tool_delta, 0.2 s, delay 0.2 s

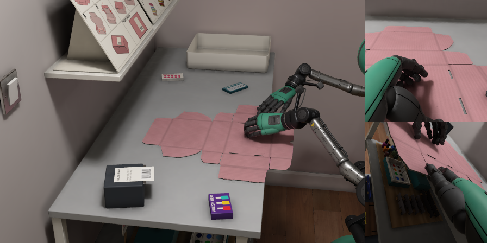R 357 947 1853, -23 95 -19, -68 -30 -67, 30, tips 56 104 74, 27 143 97, 3 154 101, -18 144 98, -39 121 88. L 263 883 1672, -13 73 67, 99 16 2, 76, tips 15 -3 124, 21 -95 125, 4 -94 125, -13 -97 121, -27 -95 107. Base. Camera 1706, -1 45 89, 100 2 0

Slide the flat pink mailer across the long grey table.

R502495505504501499485t499500500i500497503m503494506r500499502l499503497 L496506506498499499513t493514497i500500500m500500500r499509502l500498500 B500500500
